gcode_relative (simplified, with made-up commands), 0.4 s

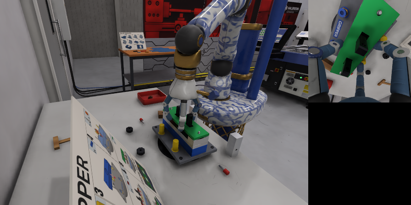R 526 126 107, -1 -1 -100, 96 -29 0, 68, tips 0 -46 147, 34 21 146, -33 21 146. Base. Camera 899 411 394, -60 -67 -44, -75 66 2

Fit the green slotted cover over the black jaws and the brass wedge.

G91 G1 X-0.6 Y-0.1 Z-3.1 A0.0 B0.0 C0.0 S72.0
M100 (thumb) 0.0 -11.8 1.5
M100 (index) 4.5 7.1 1.1
M100 (middle) -5.5 8.1 1.1
